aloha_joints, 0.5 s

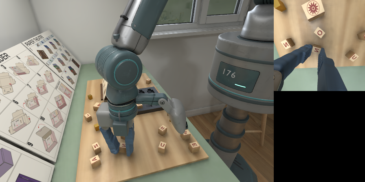R joints 1 64 82 0 34 -53, 658 -9 30, 0 0 -100, -79 62 0, 23. Torso joints 299. Base. Camera 768 242 381, -44 -74 -51, -84 53 -4
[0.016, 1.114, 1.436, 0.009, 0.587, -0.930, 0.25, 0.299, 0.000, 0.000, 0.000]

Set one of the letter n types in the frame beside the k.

[0.024, 1.055, 1.471, 0.014, 0.614, -0.860, 0.15, 0.299, 0.000, 0.000, 0.000]
